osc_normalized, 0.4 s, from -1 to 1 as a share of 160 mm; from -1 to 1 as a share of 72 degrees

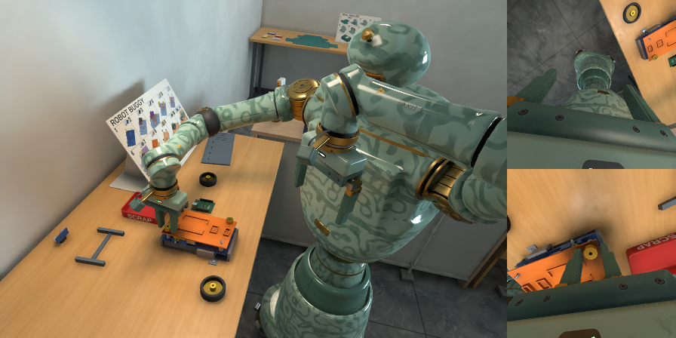R 533 -220 81, 0 0 -100, 58 -81 0, 30. L 333 103 350, 0 0 -100, 0 -100 0, 110. Base. Camera 716 400 728, -49 -66 -57, -84 54 9

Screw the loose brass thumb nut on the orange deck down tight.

[0.004, 0.000, -0.002, 0.000, 0.000, 0.692, 0.36, 0.000, 0.000, 0.000, 0.000, 0.000, 0.000, -1.00, 0.000, 0.000, 0.000]
